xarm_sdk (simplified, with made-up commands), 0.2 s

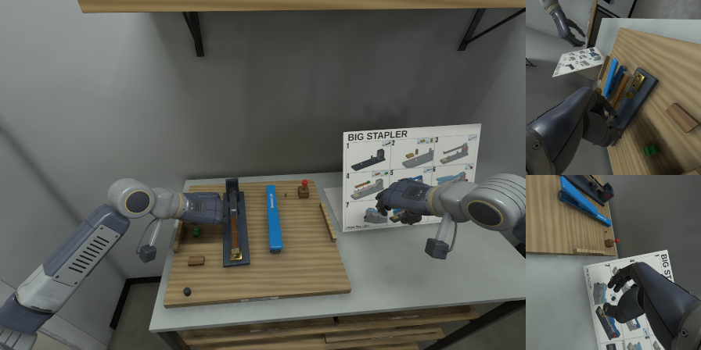R 519 -280 153, 32 -27 -91, 64 77 0, 29, tips 15 25 124, 24 69 126, 6 68 125, -10 41 66, -21 39 60. L 498 177 98, 50 2 -87, -9 100 -2, 13, tips 15 -27 124, 15 -67 125, 7 -43 73, -10 -40 65, -22 -39 59. Base. Camera 117 8 610, 75 7 -66, 10 -100 0
right.set_servo_cartesian([518.8, -279.5, 152.8, 179.9, 24.9, 140.0])
right.set_gripper_position(254)
right.move_thumb(15.1, 24.8, 124.2)
right.move_index(23.8, 68.6, 125.7)
right.move_middle(6.0, 68.3, 124.9)
right.move_ring(-9.7, 40.5, 65.7)
right.move_little(-21.0, 39.1, 59.7)
left.set_servo_cartesian([498.4, 176.9, 98.4, -178.5, 30.0, -174.2])
left.set_gripper_position(111)
left.move_thumb(15.0, -27.2, 124.2)
left.move_index(15.3, -66.6, 125.4)
left.move_middle(6.7, -43.1, 73.3)
left.move_ring(-10.1, -40.3, 65.5)
left.move_little(-21.7, -39.4, 59.2)
base.move(0.0, 0.0, 0.0)

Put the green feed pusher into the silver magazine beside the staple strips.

right.set_servo_cartesian([518.7, -279.3, 152.7, 179.9, 24.9, 139.9])
right.move_thumb(14.8, 24.3, 124.2)
right.move_index(23.8, 68.7, 125.7)
right.move_middle(6.0, 68.2, 124.8)
right.move_ring(-9.8, 40.4, 65.6)
right.move_little(-21.6, 39.2, 59.1)
left.set_servo_cartesian([497.9, 216.6, 87.6, -179.6, 28.4, -179.2])
left.set_gripper_position(112)
left.move_thumb(15.2, -27.3, 124.2)
left.move_index(15.2, -66.3, 125.3)
left.move_middle(6.6, -43.2, 73.7)
left.move_ring(-10.1, -40.4, 65.0)
left.move_little(-21.4, -39.4, 58.6)
